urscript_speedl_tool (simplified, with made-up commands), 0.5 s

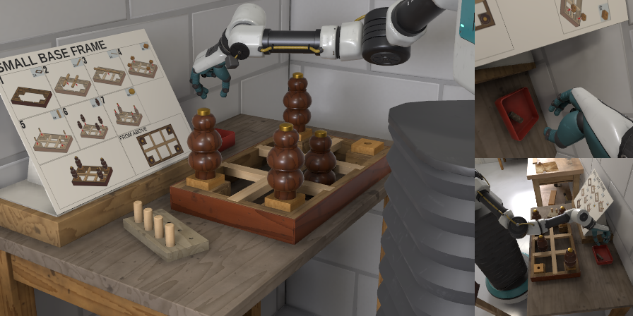R -61 418 1634, 11 88 45, -97 0 24, 31, tips 15 24 124, 24 70 126, 6 70 125, -10 41 66, -21 39 59. Base. Camera 566, 0 34 94, 100 1 0

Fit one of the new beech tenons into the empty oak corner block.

speedl(in_tool([0.086, -0.056, -0.202, 0.15, 0.07, 0.33]), a=5)
rq_move(171)
set_thumb([0.000, 0.000, 0.000])
set_index([0.000, 0.000, 0.000])
set_middle([0.000, 0.000, 0.000])
set_ring([0.000, 0.000, 0.000])
set_little([0.000, 0.000, 0.000])
set_base([0.000, 0.000, 0.000])
